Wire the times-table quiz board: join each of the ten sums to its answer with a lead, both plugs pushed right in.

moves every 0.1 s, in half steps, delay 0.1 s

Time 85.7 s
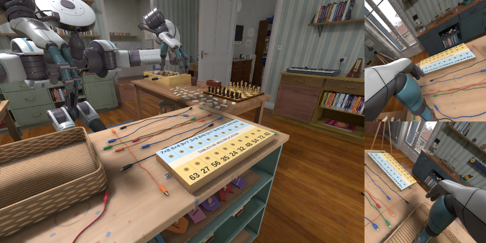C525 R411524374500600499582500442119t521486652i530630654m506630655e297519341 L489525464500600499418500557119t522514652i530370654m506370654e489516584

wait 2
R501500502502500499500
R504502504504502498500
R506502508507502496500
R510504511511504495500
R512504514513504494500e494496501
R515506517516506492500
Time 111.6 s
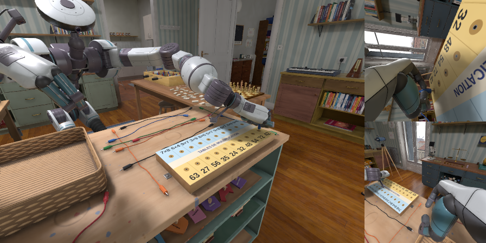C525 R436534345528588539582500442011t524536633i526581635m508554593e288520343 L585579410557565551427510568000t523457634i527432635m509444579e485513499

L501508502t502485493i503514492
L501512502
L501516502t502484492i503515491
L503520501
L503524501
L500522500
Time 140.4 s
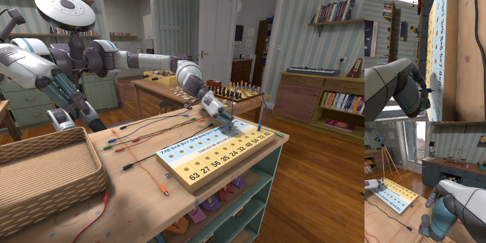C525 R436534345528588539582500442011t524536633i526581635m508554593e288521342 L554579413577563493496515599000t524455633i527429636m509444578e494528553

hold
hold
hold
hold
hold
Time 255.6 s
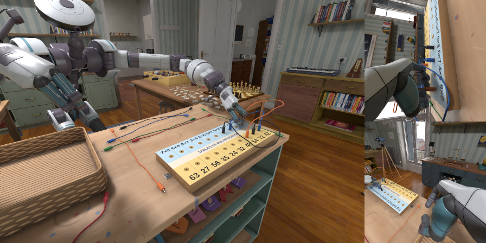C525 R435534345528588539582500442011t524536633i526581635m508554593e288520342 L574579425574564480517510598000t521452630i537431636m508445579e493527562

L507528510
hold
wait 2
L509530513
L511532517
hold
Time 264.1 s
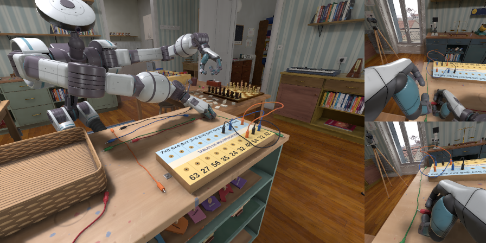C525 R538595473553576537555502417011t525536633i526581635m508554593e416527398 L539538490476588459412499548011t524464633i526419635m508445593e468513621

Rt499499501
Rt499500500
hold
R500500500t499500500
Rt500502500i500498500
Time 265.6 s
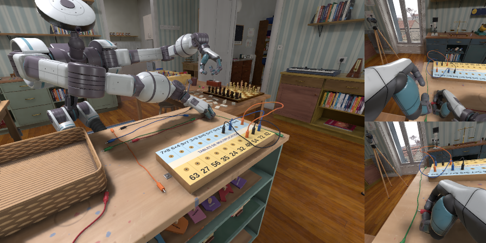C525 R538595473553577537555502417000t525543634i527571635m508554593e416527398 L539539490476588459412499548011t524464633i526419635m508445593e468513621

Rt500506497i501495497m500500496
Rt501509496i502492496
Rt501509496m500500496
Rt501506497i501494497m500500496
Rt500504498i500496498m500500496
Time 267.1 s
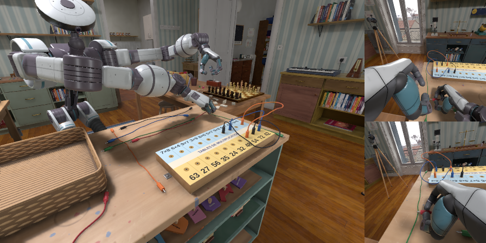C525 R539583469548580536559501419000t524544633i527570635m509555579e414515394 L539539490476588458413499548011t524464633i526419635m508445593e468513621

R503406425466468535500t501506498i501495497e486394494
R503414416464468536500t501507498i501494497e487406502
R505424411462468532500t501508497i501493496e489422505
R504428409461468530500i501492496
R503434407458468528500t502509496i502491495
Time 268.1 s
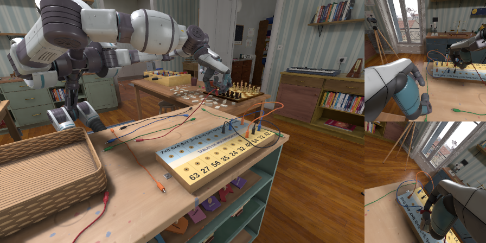C525 R538547423495598481592497461000t524544633i527570636m509556579e410481398 L539539490476588459412499548011t524464633i526419635m508445593e468513621

R482476410452470511500e476468483
R463508416451472509500e464474464
R439542423450472507500e453500436
R430556427449472505500t501509496i502491495e448524421
R439578434452474502500t501510495i502490494e457552423
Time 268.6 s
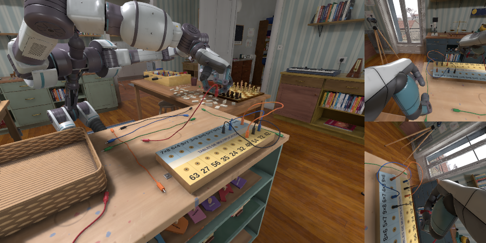C525 R529545401498581441599493488000t524544633i527570636m509556579e400479386 L539539490476588458413499548011t524464633i526419635m508445593e468513621

R457588445457476499500e470548444
R485602465473484500500e499552476
R508602485e517552498
R519596497t501509496i501491495e527556509
R515574499t501507497i501492496e519560502
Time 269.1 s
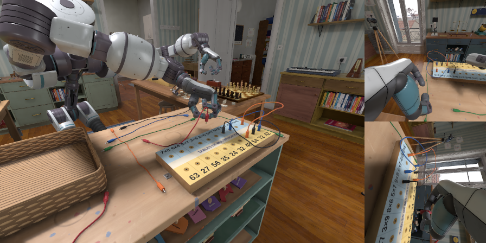C525 R524568390508564424600492504000t524544633i528570636m509556579e400492380 L539539490476588459412499548011t524464633i526419635m508445593e468513621

R505546497i501493496e509548496
Rt501504498i501495497
R500502500
R501498502
hold
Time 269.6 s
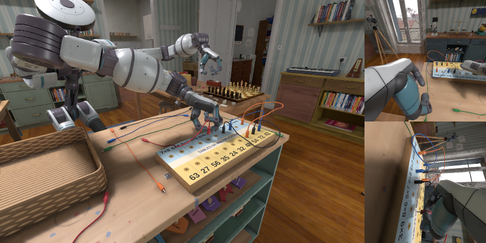C525 R525576390507564424600492503000t524544633i527570636m509556579e401498379 L539539490476588459413499548011t524464633i526419635m508445593e468513621

hold
hold
hold
hold
hold
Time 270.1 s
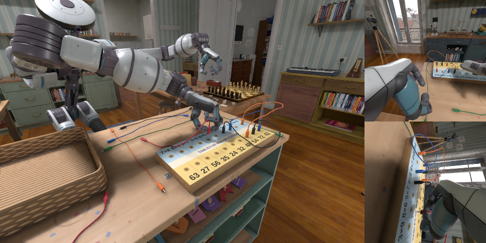C525 R525576390508564424600492503000t524544633i527570636m509556579e401498379 L539539490476588459412499548011t524464633i526419635m508445593e468513621

hold
hold
hold
hold
R501504502
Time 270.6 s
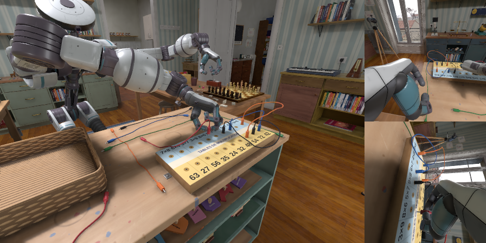C525 R525576390508564424600492503000t524544633i527570636m509556579e401498379 L539539490476588459412499548011t524464633i526419635m508445593e468513621

R502508504499500498500
R500512504
R500512504499500498500
R500510504499500498500
R503510505
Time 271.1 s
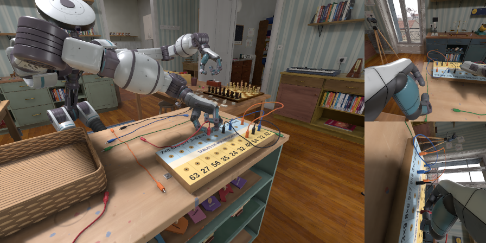C525 R525578391508564424600491503000t524544633i527570636m509556579e401500380 L539539490476588459412499548011t524464633i526419635m508445593e468513621

R502510504
R501512502
R499512503
R498510505
R500506504
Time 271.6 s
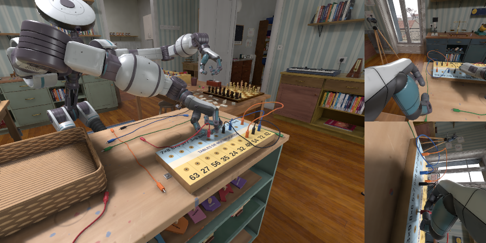C525 R525581391508564424600491503000t524544633i527570636m509556579e402502380 L539539490476588459412499548011t524464633i526419635m508445593e468513621

hold
R500504500t500505498
Rt500507497i501493496
Rt501507497
Rt502509496i502491495
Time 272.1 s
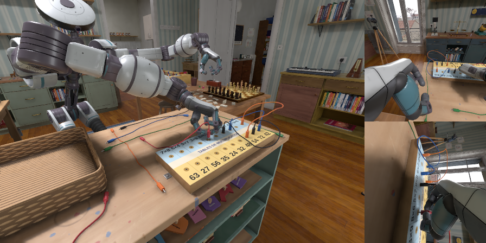C525 R525581392509564424600491503000t523544633i527570636m509556579e402502380 L539539490476588459412499548011t524464633i526419635m508445593e468513621

Ri502490495
Rt502510496
hold
Ri502490494
hold
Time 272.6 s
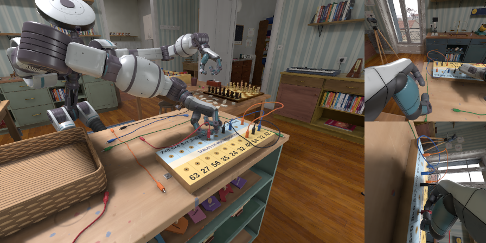C525 R525581392509564424600491503000t524545633i527570636m509556579e402502380 L539539490476588459412499548011t524464633i526419635m508445593e468513621

hold
hold
R499508498
R498512496
R498518496
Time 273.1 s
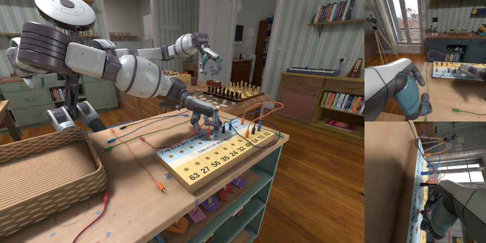C525 R525581392509564423599491503000t523545633i527570636m509556579e402502380 L539539490476588459412499548011t524464633i526419635m508445593e468513621

R498520496
R499518498500500500500
hold
hold
hold
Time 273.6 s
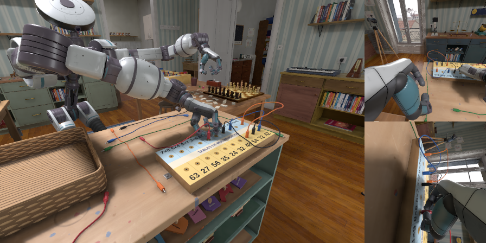C525 R525583392509564423599490503000t523545633i527571636m509556579e402503380 L539538490476588459412499548011t524464633i526419635m508445593e468513621

R499506498t502507497i501492496e497494499
R498500496t501502499i501497499e497490499
R501492493t500499500i500501500e497490499
R502484490e494488496
R501478488t500499500i500501500e494486496
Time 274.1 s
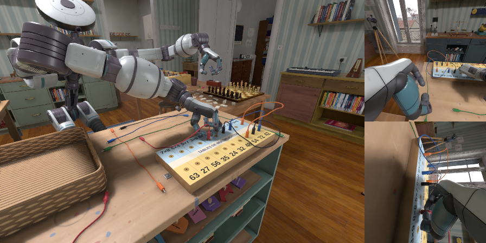C525 R525581391509564424599490503000t523544633i527572636m509556579e402502380 L539539490476588459412499548011t524464633i526419635m508445593e468513621

R500478491t500499500i500501500
R501482493t499497500i499503500
Rt499496500i499504500
Rt500497500m500499506
Rt501499500i500502499m500498509
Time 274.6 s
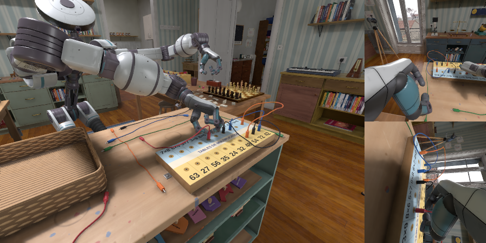C525 R525578389509564423599490503005t523540633i526576636m509555580e401500379 L539539490476588459412499548011t524464633i526419635m508445593e468513621

Rm500498509
Rt501505500i501495499m500500509
Rt501506500
Rm500501504
Rt500503500i500495500
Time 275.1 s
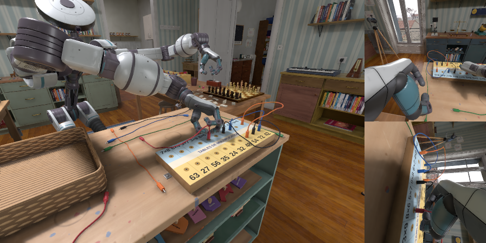C525 R525578390509564423599490503000t524545633i527572635m509554592e401500379 L539539490476588459412499548011t524464633i526419635m508445593e468513621

Rt500498500
Rt500500499i500499499
Rt501506497i501495497m500500497
R500502500t502511494i502492494m500499496
Rt502512494i502490494
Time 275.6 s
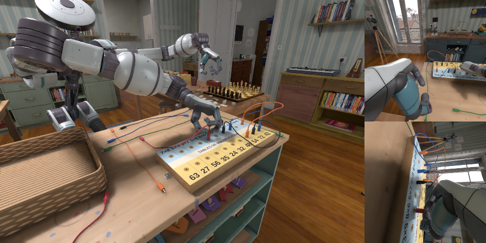C525 R525578390509564423599490503000t524545633i527569634m509554590e401500379 L539539490476588459412499548011t524464633i526419635m508445593e468513621

R500502500t502513494i502489494m500500496
R500504500m500500496
R500508500t502513494i502488494m500500496
R500512500t502514493m500500496
R500518500m500500496
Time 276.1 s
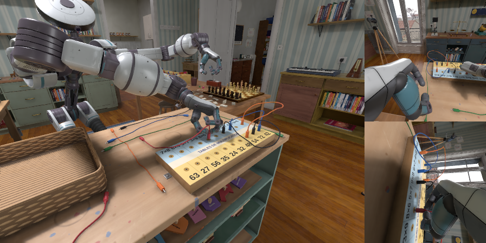C525 R525579389509564423599490503000t523546633i527569634m509554584e401500379 L539538490476588459412499548011t524464633i526419635m508445593e468513621

R502524499i503487494m500500496
R501528497m500500497
R499530498
R497530499m500501498
hold
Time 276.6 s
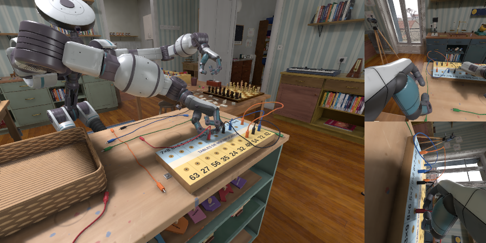C525 R526580390509564424599489503000t522546633i532569634m509554580e402502379 L538538490477588458412499548011t524464633i526419635m508445593e468513621

hold
hold
hold
hold
hold
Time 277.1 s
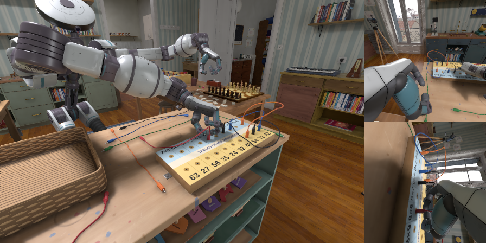C525 R526580390510564424599489503000t522546633i532569634m509555579e401502379 L538538490477588458412499548011t524464633i526419635m508445593e468513621

hold
hold
R498516496t504512494i497488494m500501501
R499512498t503503498i496498498m500500506
R499504498t503493501i496508500m500498510
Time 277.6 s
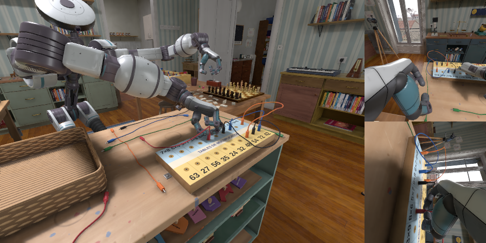C525 R526580390509564424599489503000t521545633i528569634m509555580e401502379 L539539490476588458412499548011t524464633i526419635m508445593e468513621

R501498497t502490502i498512502m500498510e502490504 L500502496
Rt503489502i498513502m500500509 L490504485500508500500
R501496502t502494500i499507501 L479508470498516501500
R499482512500500500500t501498499i500502500 L466510454496524502500
R498464519t500501499i500499500 L456516439497530504500
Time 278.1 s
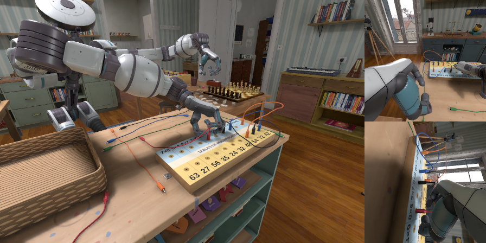C525 R526579390509564424599490503013t525535634i526582635m509554593e402501380 L535540485472587460417500556011t524464633i526419635m508445593e470514619

R497440521e496462504 L441518422497538504500
R496420515503500501500e492448502 L431522407496546506500e540502442
R487398504510504502500e476440492 L424524397496550506500
R473386491521508501500e455442473 L423522395496552506500
R443398475537514502500e430452448 L420526392496554506500
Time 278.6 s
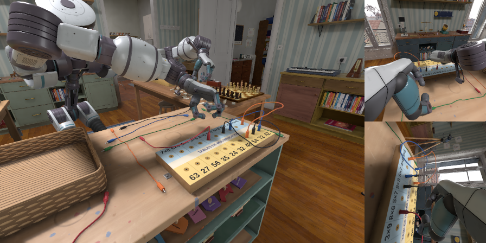C525 R523558393507569427600490500011t524536633i526581635m509554593e397488378 L517545463456585472445499583011t524464633i526419635m508445593e481515603

R416422461552520501500e405468426 L420526392496554506500
R397444450560524499500e388488413 L421524390497554508500
R389460448564524498500e374506408 L421526390499552507500
R385472448563524496500e367518412 L419528391499552507500
R385476448561526492500e361530417 L420530392499552507500
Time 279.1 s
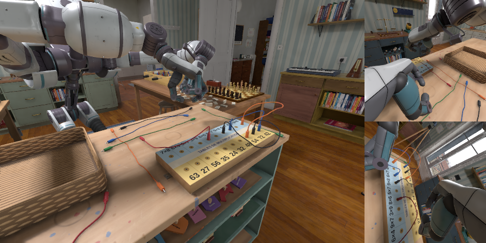C525 R498545384499594467597493479011t524536633i526581635m509554593e369486358 L497551437443582495488498599011t524464633i526419635m508445593e492520572

R383482449559526489500e354536425 L419536395500554509500
R380486448560526486500e344546432 L418542398502554508500
R380488448559526484500e337554442 L418552402503554505500
R383488449557526481500e335558455 L418562407503554505500
R390492454553526481500e337552469 L422578420503552505500
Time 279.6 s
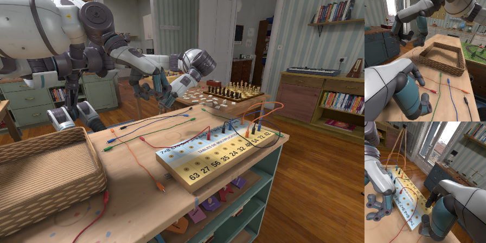C525 R470540375511598514590497456011t524536633i526581635m509554593e331497343 L476563413443579523535498594011t524464633i526419635m508445593e493528533

R401492458548524480500e351546482 L430588436503550505500
R420496468539518483500 L448590463502540504500
R441494476529514486500 L467578483502528504500
R468498489 L482566500
R489500496 L488550504500504500500
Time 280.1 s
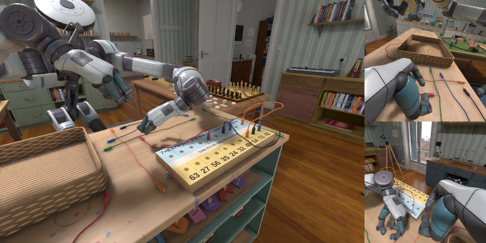C525 R452538368528588539582500442011t524536633i526581635m509554593e303506341 L464583405449576541561498579011t524464633i526419635m508445593e487540510

L495528503
L499512503
R499502498502500499500
hold
R500500500
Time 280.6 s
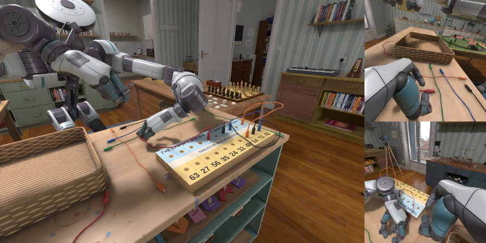C525 R452538368528588540582500442011t524536633i526581635m509554593e303506341 L463587405450576541561498579011t524464633i526419635m508445593e487542510

L489508501e501496502
L472520503
L460530504
L465532506
L477528507499500498500
